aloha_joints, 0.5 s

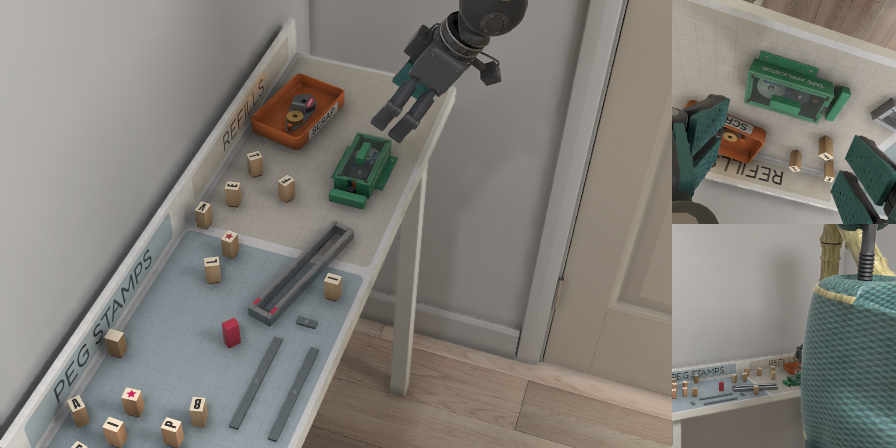R joints 142 6 -17 132 -24 22 20, 625 -388 144, 49 -9 -87, 18 98 0, 90. Torso joints 718. Camera 534 758 1068, 11 -69 -71, -99 -16 0
[2.473, 0.100, -0.303, 2.308, -0.421, 0.386, 0.350, 0.80, 0.718]

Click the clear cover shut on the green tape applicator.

[2.481, 0.098, -0.304, 2.317, -0.422, 0.385, 0.349, 0.80, 0.718]
